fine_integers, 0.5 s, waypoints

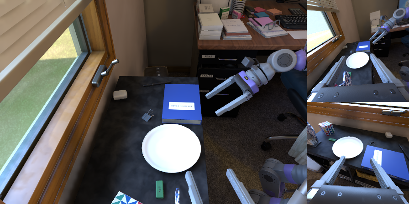R 366 134 121, 52 65 -56, 75 -66 -6, 80. L 234 426 205, 72 -66 -24, -69 -71 -14, 80. Camera 171 661 632, 49 -55 -68, -77 -63 -5
36568,13386,12087,-22385,-9759,-11569,8000,23413,42562,20475,20057,-9472,16684,8000

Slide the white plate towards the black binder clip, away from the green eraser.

32424,20547,5419,-23538,-11095,-10395,8000,23411,42570,20474,20049,-9471,16689,8000
